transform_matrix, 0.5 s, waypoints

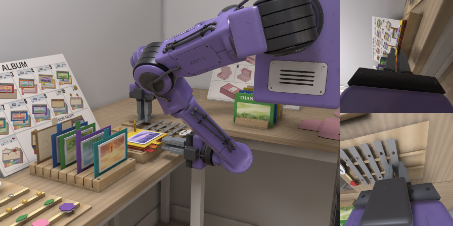R 578 -265 10, 0 0 -100, 99 -10 0, 17. L 394 -28 16, 98 -17 0, 0 0 -100, 12. Base. Camera -8 974 400, 35 -90 -26, -93 -37 1
right matrix: 0.101 0.995 -0.003 0.578 0.995 -0.101 -0.002 -0.265 -0.002 -0.003 -1.000 0.010; gripper: 0.017
left matrix: -0.175 -0.003 0.985 0.394 -0.985 0.001 -0.175 -0.028 -0.001 -1.000 -0.003 0.016; gripper: 0.012
base: 0.000 0.000 0.000

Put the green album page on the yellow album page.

right matrix: 0.101 0.995 -0.005 0.578 0.995 -0.101 -0.002 -0.261 -0.003 -0.004 -1.000 0.072; gripper: 0.000
left matrix: -0.128 -0.360 0.924 0.399 -0.981 -0.092 -0.172 -0.018 0.147 -0.929 -0.341 0.082; gripper: 0.013
